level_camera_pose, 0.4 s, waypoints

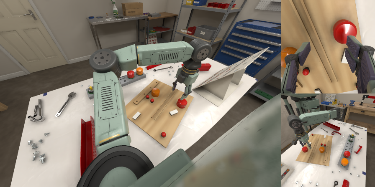R 226 406 379, -1 100 0, 53 1 -85, 69. Base. Head -29 48. Camera 505, 0 74 67, 100 0 0
R557601345499600500553501415069 B500500500 E500500

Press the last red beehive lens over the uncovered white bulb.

R565603338500600499554499416069 B499500500
